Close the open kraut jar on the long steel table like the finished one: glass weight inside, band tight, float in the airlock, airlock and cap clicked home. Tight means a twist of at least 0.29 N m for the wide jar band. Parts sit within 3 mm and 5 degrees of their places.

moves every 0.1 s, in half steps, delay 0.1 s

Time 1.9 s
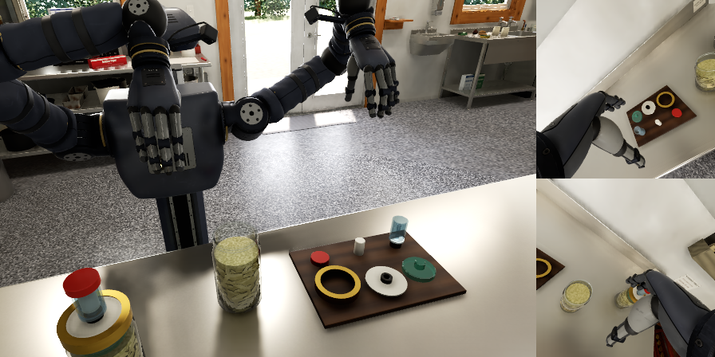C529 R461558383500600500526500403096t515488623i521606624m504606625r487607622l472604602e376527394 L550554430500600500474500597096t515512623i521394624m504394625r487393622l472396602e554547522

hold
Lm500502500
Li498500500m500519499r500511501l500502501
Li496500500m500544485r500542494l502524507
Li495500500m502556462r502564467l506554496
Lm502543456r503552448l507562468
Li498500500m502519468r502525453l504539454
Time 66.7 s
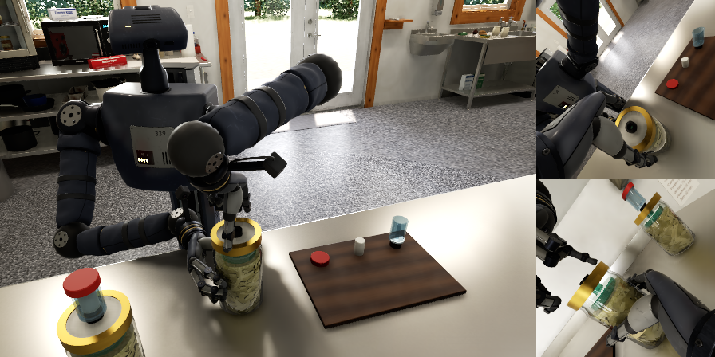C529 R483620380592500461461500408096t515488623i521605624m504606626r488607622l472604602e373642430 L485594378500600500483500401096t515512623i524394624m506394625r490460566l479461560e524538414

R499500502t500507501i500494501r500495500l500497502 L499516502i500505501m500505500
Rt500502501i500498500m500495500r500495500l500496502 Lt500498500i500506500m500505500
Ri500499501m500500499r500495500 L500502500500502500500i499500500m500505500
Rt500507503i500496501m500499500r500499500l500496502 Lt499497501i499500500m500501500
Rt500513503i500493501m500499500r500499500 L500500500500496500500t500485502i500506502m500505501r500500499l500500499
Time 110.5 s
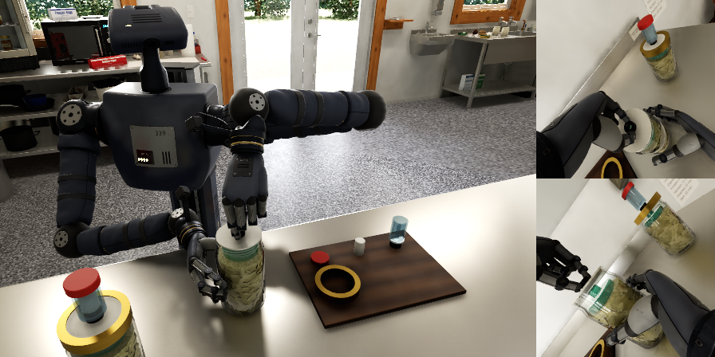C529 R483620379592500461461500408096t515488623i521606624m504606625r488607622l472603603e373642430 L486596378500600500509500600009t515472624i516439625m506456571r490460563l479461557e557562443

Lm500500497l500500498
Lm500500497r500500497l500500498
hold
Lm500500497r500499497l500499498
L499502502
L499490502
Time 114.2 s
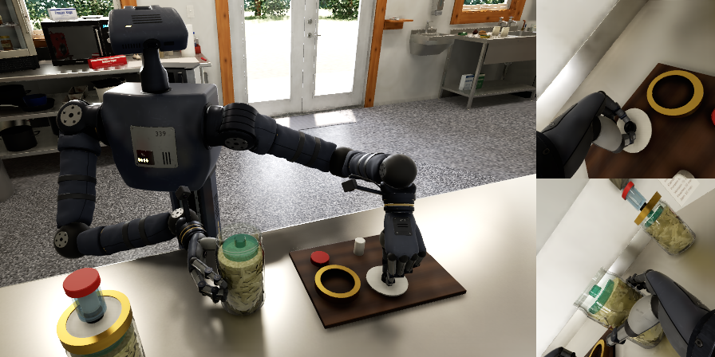C529 R483620380592500461461500408096t515488623i521606624m504606625r488607622l472603603e373642430 L562633384500600500509500600009t515472624i515440626m507455562r490457556l478459551e556614481

hold
L500500500500500500500
hold
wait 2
Lt502485496i502515495
Lt501494499i501506498
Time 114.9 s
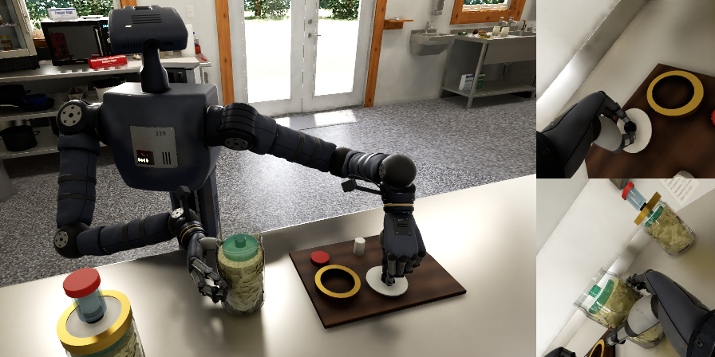C529 R483620380592500461461500408096t515488623i521606624m504606625r488607622l472603603e373642430 L562633384500600500508500600009t515472624i515440626m507455562r490457556l478459551e556614481

Lt500501500i500499500
Lt500502500i500498500
Lt500503500i500497500
Lt500504500i500496500
Lt500506500i499490500m500501504r500502504l500501503
Lt500502500i499490499
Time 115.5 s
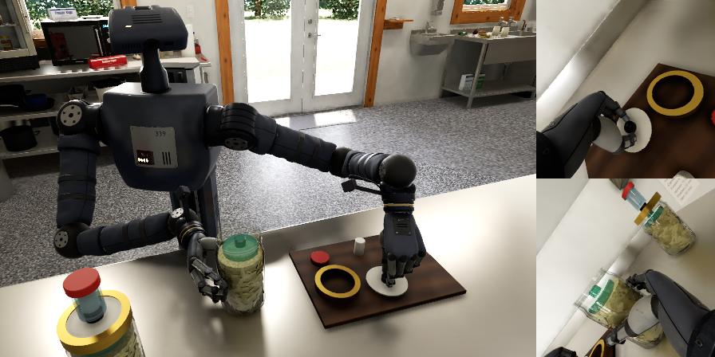C529 R483620379592500461461500408096t515488623i521606624m504606625r488607622l472603603e373642430 L562633384500600500508500600016t515476624i515436626m507455562r490457556l478459551e556614481

Lt500499500i499491499m500501509r500502507l501502506
Li500497500m500501507r500500504l500501504
Li500501500m500500506r500500504l500500502
L500492500i500503500m500500503r500500502l500500502
L498480499502498501500t501496500i501503500r500501503l501500503
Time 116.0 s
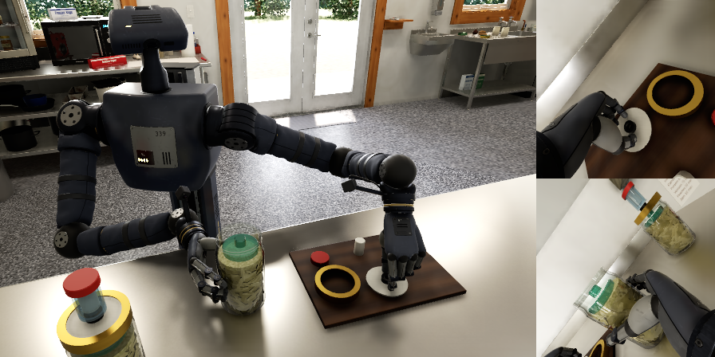C529 R483620379592500461461500408096t515488623i521606624m504606625r488607622l472603603e373642430 L562633384500600500508500600019t515477624i515427625m507457572r490459563l478460556e556614481

L490456499500492500500t501490498i502509499m500500499r500501500l501500501
L480434498500486500500t500501500i500501500m499500501r500501502l501500502
L459426497500478500500
L438428497500472500500
L426434495500468500500
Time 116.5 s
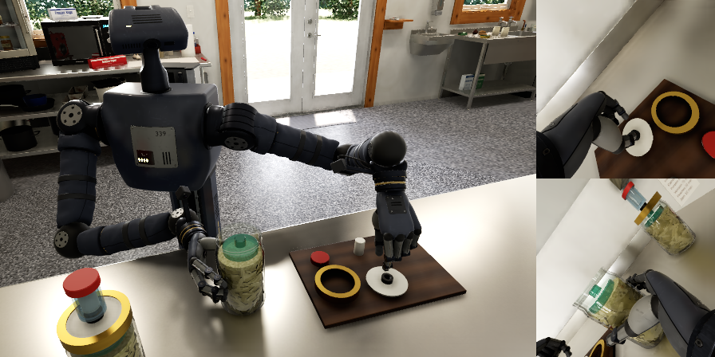C529 R483620379592500461461500408096t515488623i521606624m504606625r488607622l472603603e373642430 L556619384500600500495500600016t515475624i515430625m506457574r490460566l479461560e558610478

L420440493500466500500
L418448494502466501500
L420452495502464501500
L422454494500464500500
L420458495499466502500
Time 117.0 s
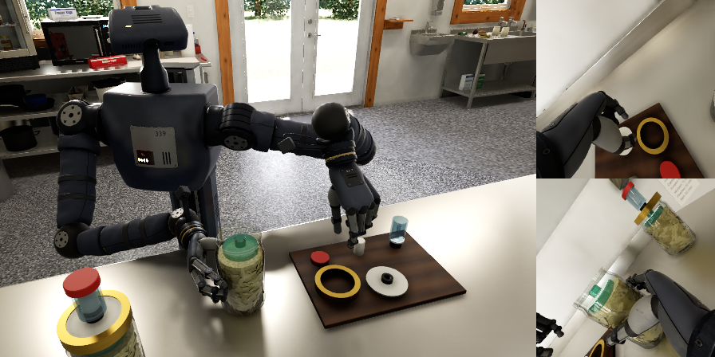C529 R483620379592500461461500408096t515488623i521606624m504606625r488607622l472603603e373642430 L534603383501600500463500593018t515477624i515430625m506457574r490460566l479461560e562597466

L418460494499466502500
L416462494500464500500
L412466492500464500500e471382421
L406470492499464502500
L402480491501468503500e441380424
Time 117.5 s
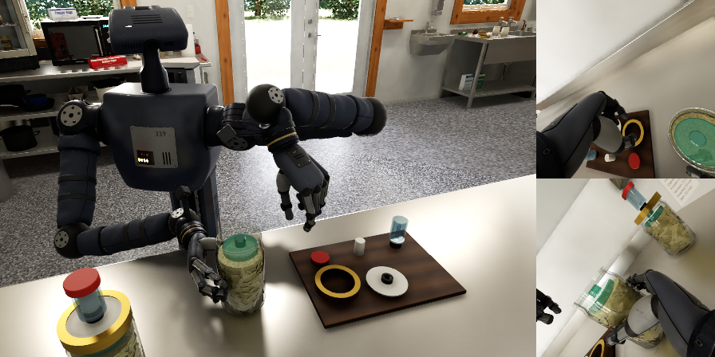C529 R483620380592500461461500408096t515488623i521606624m504606625r488607622l472603603e373642430 L511593381501600500435501576018t515477624i515430625m506457574r490460566l479461560e559568448

L404488492499470502500e426376436
L418496494499476502500e424392454
L434504495500482500500e430412471
L454506498500488500500e447438483
L473504498499494502500e467464491
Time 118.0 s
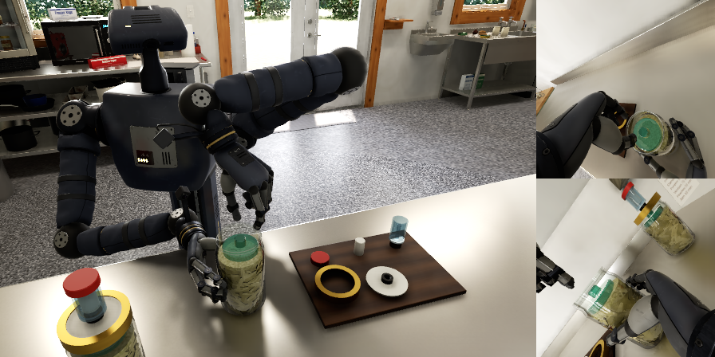C529 R483620380592500461461500408096t515488623i521606624m504606625r488607622l472603603e373642430 L488592380501600500419501559018t515477624i515430625m506457574r490460566l479461560e540537432

L488502498e484484497
hold
hold
hold
L500512500
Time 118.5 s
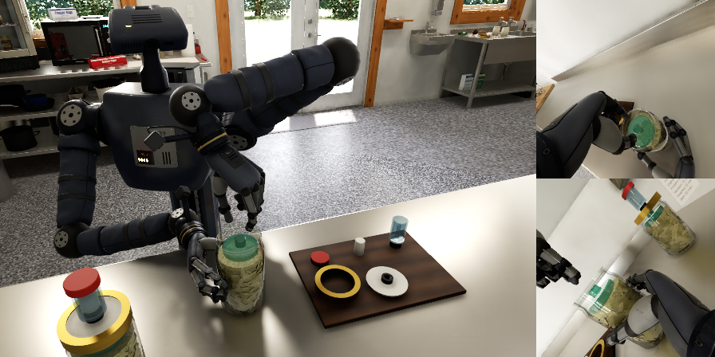C529 R483620379592500461461500408096t515488623i521606624m504606625r488607622l472603603e373642430 L486593379500600500418500557018t515477624i515430625m506457574r490460566l479461560e536532431

L500526500
L500538500
L500540500t500496500i500503500
L502532501t500495500i500504500
L500518500
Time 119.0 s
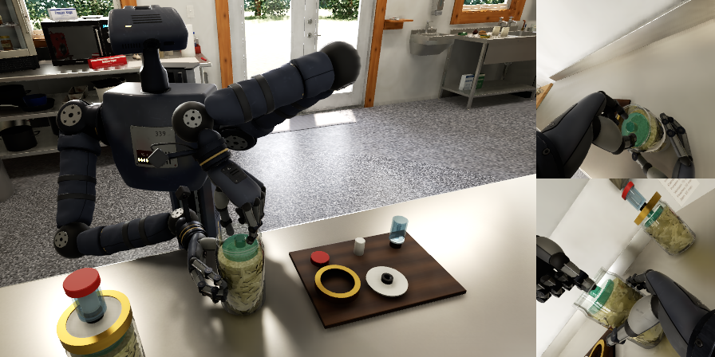C529 R483620379592500461461500408096t515488623i521606624m504606625r488607622l472603603e373642430 L486601379500600500418500558016t515475624i515431625m506457574r490460566l479461560e536534429

L499508502t500496500i500504500
Lt500496500i500504500
Lt500496500i500504500
Lt500501500i500504500
Lt500498499i500502499
Lt501492498i501508498m500500498r500500498l500500498
Lt502484495i502513495m501500497r500500497
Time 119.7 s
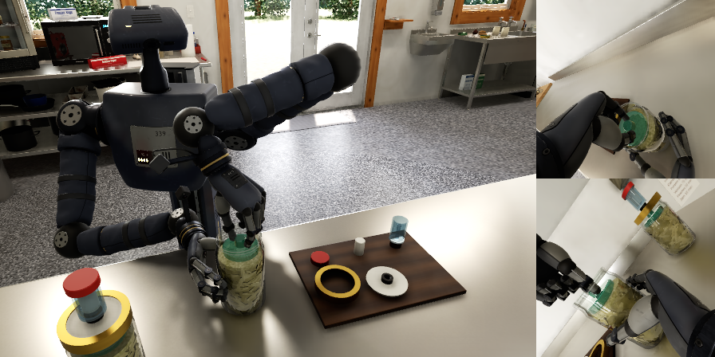C529 R483620379592500461461500408096t515488623i521606624m504606625r488607622l472603603e373642430 L486603379500600500418500558009t515471624i516436625m506457574r490460566l479461560e536535428

Lt501483495i502515495l501500497
Lt501483495i502515495m500500497r500500497
Lt501484495m500500497r500500497l501500497
Lm500500497
Lm500500497r500500497l500500498
Lm500500497r500500497l500500498
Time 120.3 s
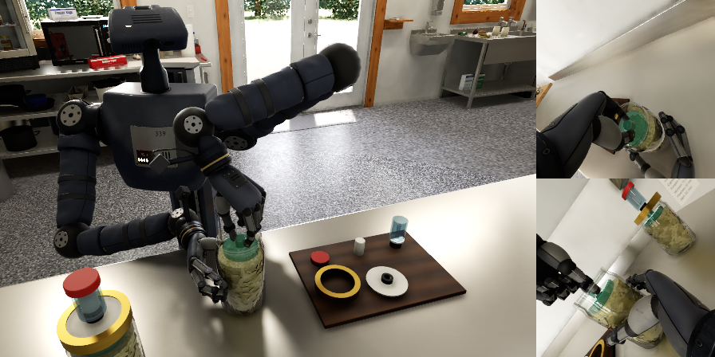C529 R483620379592500461461500408096t515488623i521606624m504606625r488607622l472603603e373642430 L486603379500600500418500558006t515468624i515437625m507457569r490460561l479461555e536535428

L499498497
L497498495m500500497r500499498l500499498
L497496495
L497494497
Lm500499498r499499499l500499499
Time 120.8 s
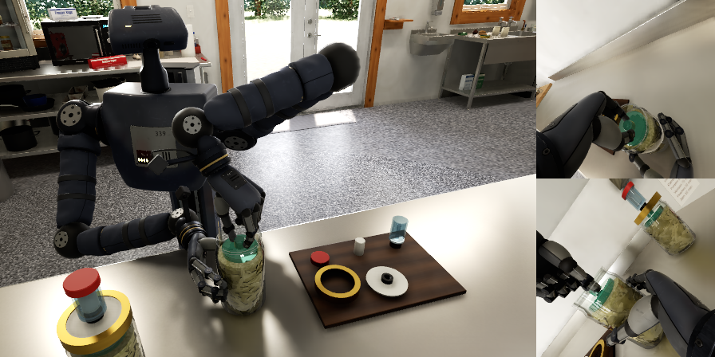C529 R483620379592500461461500408096t515488623i521606624m504606625r488607622l472603603e373642430 L486602378500600500418500558006t515468624i515437625m507457564r491460558l479460552e535535428

hold
hold
L502500501m500499499r500499499l500499499
L502502501
L499504502
L499504502t501488497i502512497r500499500
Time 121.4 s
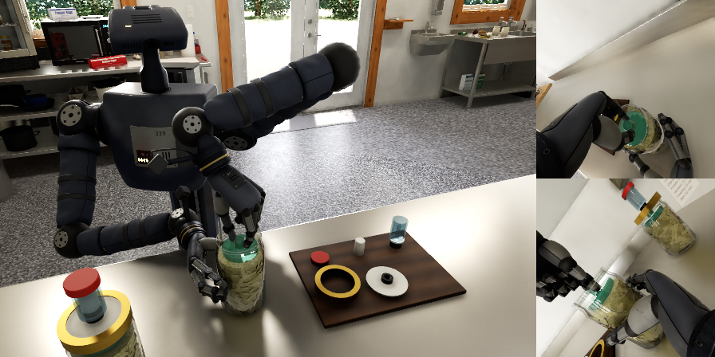C529 R483620379592500461461500408096t515488623i521606624m504606625r488607622l472603603e373642430 L486602378500600500418500558007t515468624i515437625m507455562r490458556l478458551e535535428

Lt500496499i500504499r499500500
Lt500501500i500499500r500501500
Lt500502500i500498500r500501500
hold
Lt500501500
L500498500
L500490500
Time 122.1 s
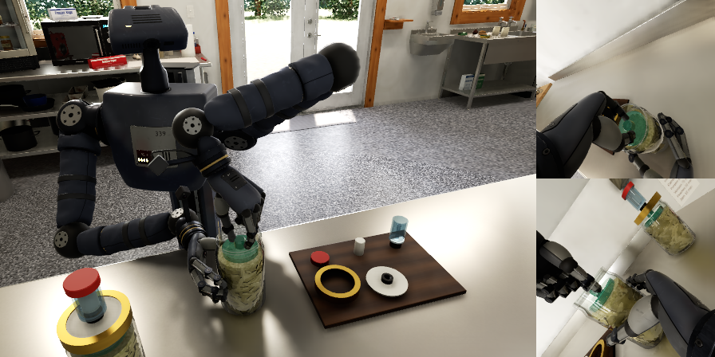C529 R483620379592500461461500408096t515488623i521606624m504606625r488607622l472603603e373642430 L486603379500600500418500558011t515471624i515435625m507455562r490459556l478458551e535535428

L500476500t500503500i500497500
L506452502t500508500i500493500m500501505r500502503l500500503e507494517
L518438502i500493500m500501506r500501506l501502505e517498526
L551454506t500506500m500500507r500501505l501502506e533506547
L584480508i500498500m499500506l500501503e554526562
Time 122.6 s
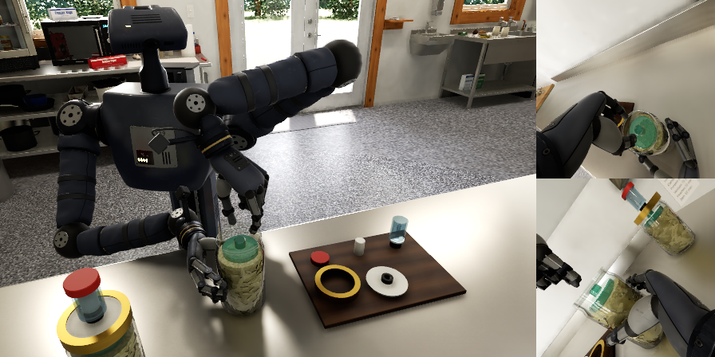C529 R483620379592500461461500408096t515488623i521606624m504606625r488607622l472603603e373642430 L489592379500600500418500558020t515478624i515428625m507456567r490460560l478459555e537534432

L597502511m499500505r500500502l500500502e567554560
L599514511m500501504r500500502l500500502e563566558
L596524510m500500502r500500502e556576554
L592532509m500500502r500500502
L590540508r500500502l500501501
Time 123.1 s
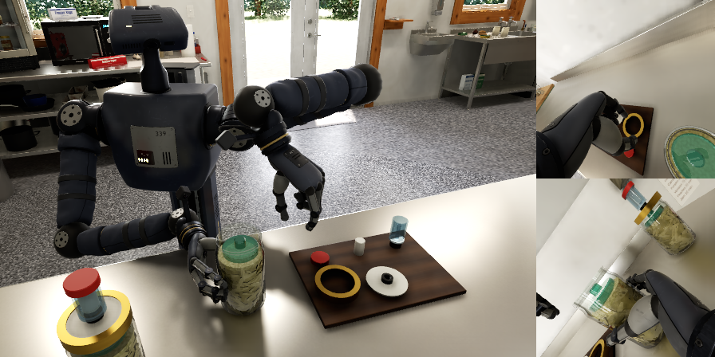C529 R483620380592500461461500408096t515488623i521606624m504606625r488607622l472603603e373642430 L515595381499600500418499558023t515480624i515427625m506456573r490460564l478460558e554549448

L588546508
L584552506r500499501
L582556506e499674516
L580558507e488638532
L581560510e488592549
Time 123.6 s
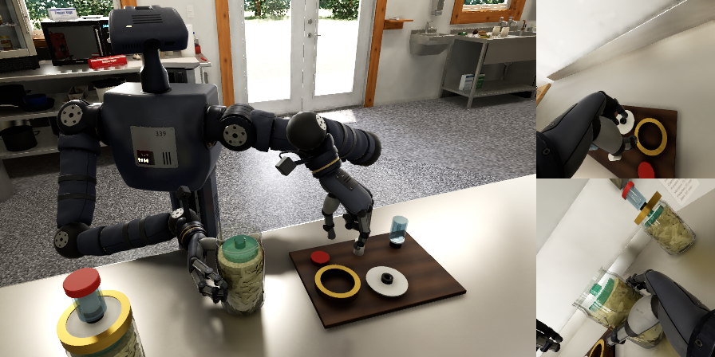C529 R483620379592500461461500408096t515488623i521606624m504606625r488607622l472603603e373642430 L539608383499600500419499558023t515480624i515427625m506456574r490460566l478461559e562591455

L580558511e486568550
L577554510e485558546
L563544506
L551536504
L535522503
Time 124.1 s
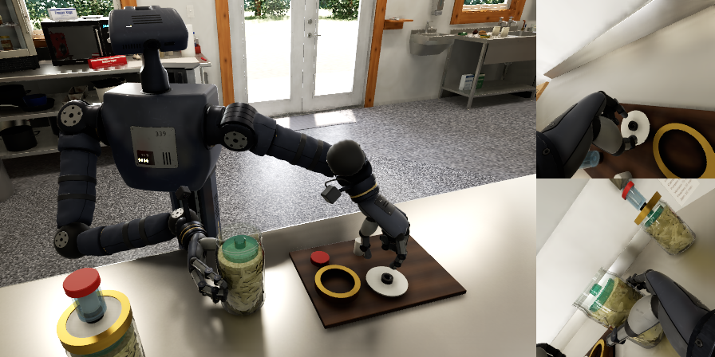C529 R483620380592500461461500408096t515488623i521606624m504606625r488607622l472603603e373642430 L557622385499600500418499558023t515480624i515427625m506456574r490460566l478461559e558611467

L520512502
L508506501
L502502501
hold
hold
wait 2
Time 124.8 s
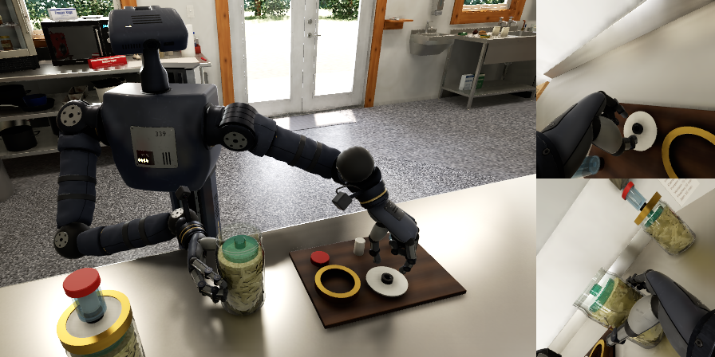C529 R483620379592500461461500408096t515488623i521606624m504606625r488607622l472603603e373642430 L562625385500600500418500557023t515480624i515427625m506456574r490460566l478461559e557614470

L498486499t500499500i500501500l501500500
L494472500t501493499i501506499m500500499r500500499l501500499
L475454498t500499500i500501500m500501500r500500501l501500500
L455440496t500493499i500507499m500500499r500500499l500500499
L437436494t500501501i499500501m500500501r500500501l500500501e521428467
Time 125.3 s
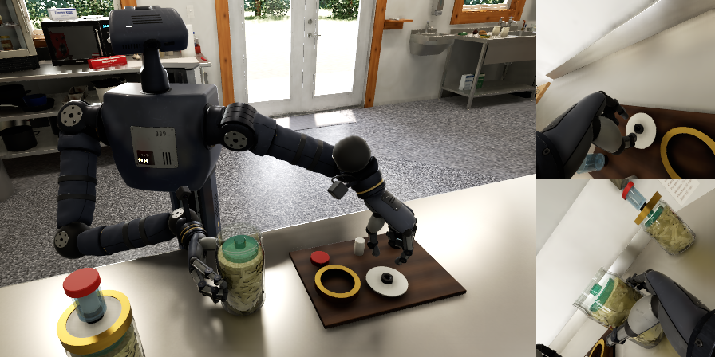C529 R483620380592500461461500408096t515488623i521606624m504606625r488607622l472603603e373642430 L559618385500600500418500558018t515476624i516430625m506457574r490460566l479461559e558611467

L420438493t500496500i500504500m500500499r500500499l500501500e523406468
L412444492t500502501i500498501m500500501r500500501l500500501e517400461
L412448492t500502500
L410452492
L406454491
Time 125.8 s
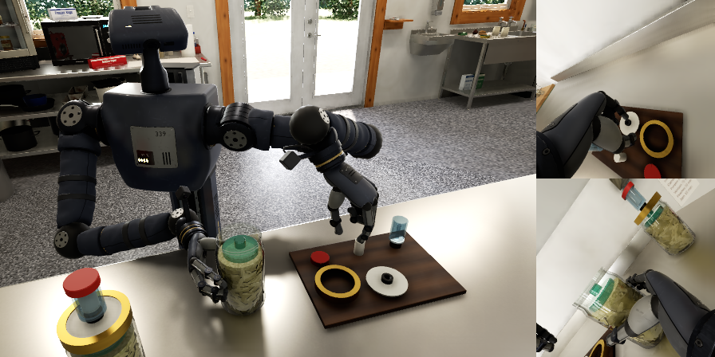C529 R483620379592500461461500408096t515488623i521606624m504606625r488607622l472603603e373642430 L536602383501600500418501557017t515476624i516430626m506457574r490460566l479461560e562587457

L406458492
L404462492
L401468489e447364462
L399476488e435368462
L400486491
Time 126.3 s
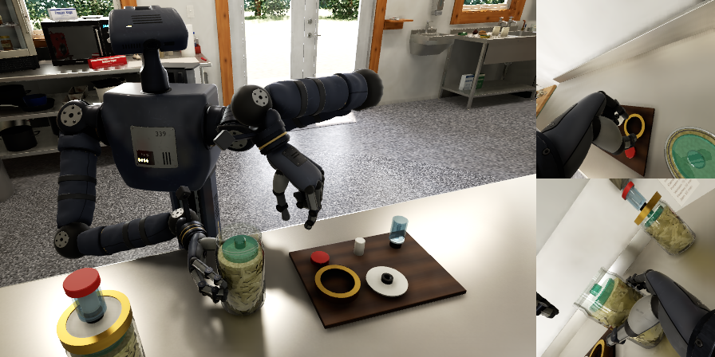C529 R483620379592500461461500408096t515488623i521606624m504606625r488607622l472603603e373642430 L510592381501600500418501557018t515477624i516430626m506457574r490460566l479461560e554551446

L404496490
L419506490
L435510492
L458510495
L475508498
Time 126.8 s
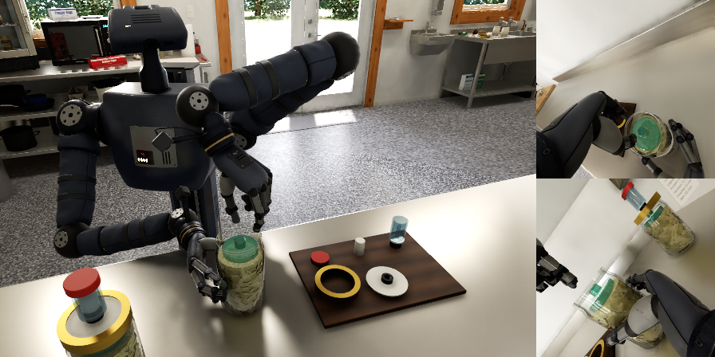C529 R483620379592500461461500408096t515488623i521606624m504606625r488607622l472603603e373642430 L488593379501600500418500557018t515477624i516430626m506457574r490460566l479461560e536530435

L488502498
L496500499
L500500500
hold
L500502500
L500510500
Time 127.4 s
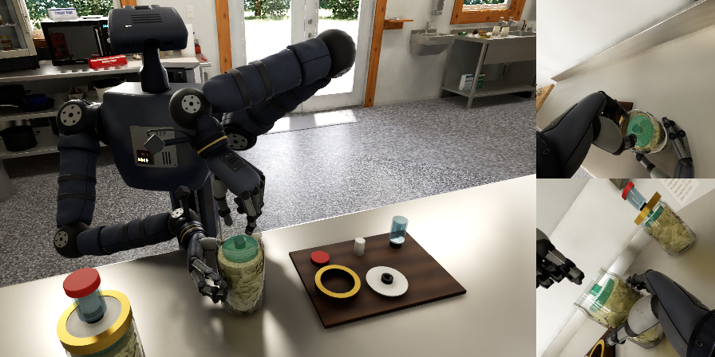C529 R483620379592500461461500408096t515488623i521606624m504606625r488607622l472603603e373642430 L486594378500600500418500558018t515477624i516430626m506457574r490460566l479461560e534529432

L500522500
L500532500
L500534500t500496500i499505500e501514485
L500528500t500495500i499506500e502514488
L500516500i500507499
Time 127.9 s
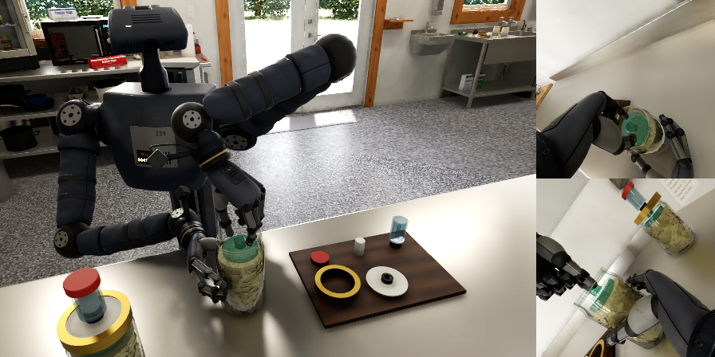C529 R483620379592500461461500408096t515488623i521606624m504606625r488607622l472603603e373642430 L486601378500600500418500558016t515475624i515432626m506457574r490460566l479461560e534531430

L499506502t500496500i501507499
L499502502t500496500i501506500
Lt500496500i499500500
Lt500497499i500503499r500500499
Lt501490497i502509496m500500497r500500497l500500498
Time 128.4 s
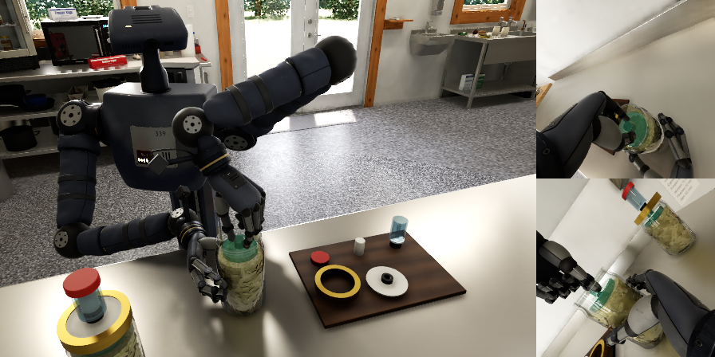C529 R483620380592500461461500408096t515488623i521606624m504606625r488607622l472603603e373642430 L486602378500600500418500558009t515471625i515437626m506457574r490460566l479461560e534532429

Lt502485495i503516494l501500497
Lt501484495i502516494m500500497r500500497
Li502516495m500500497r500500497l501499497
L500498500m500500497r500500497
Lm500500497r500500497l500500498
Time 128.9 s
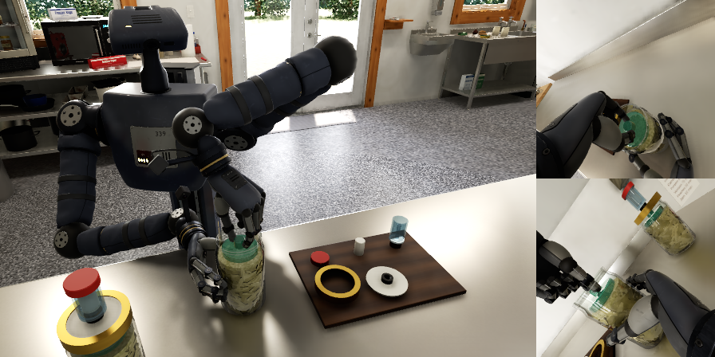C529 R483620379592500461461500408096t515488623i521606624m504606625r488607622l472603603e373642430 L486602378500600500418500558007t515470624i515439625m506456570r490460562l479460556e534532429

Lt502484495m500500497r500500497l500500498
hold
Lm500500497r500499497l500499498
hold
L499498497m500500497l500499498
hold
